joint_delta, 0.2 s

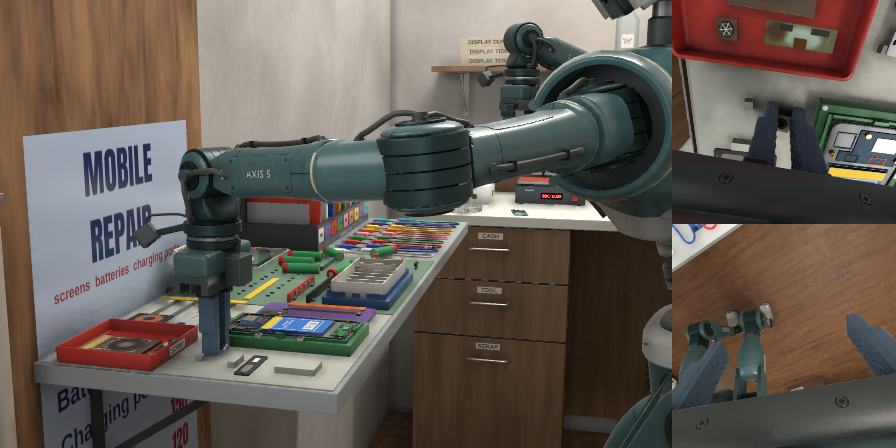R joints 102 78 -76 119 -75 110 -136, 346 -348 1101, 1 0 -100, 0 -100 0, 110. L joints 73 75 -78 87 85 -85 22, 441 484 915, 0 1 -100, 17 -98 -1, 13. Torso joints 399. Base. Camera -188 1239 1230, 51 -84 -17, -86 -52 -1

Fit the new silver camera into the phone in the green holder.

L499500500500500501500497 B500500500
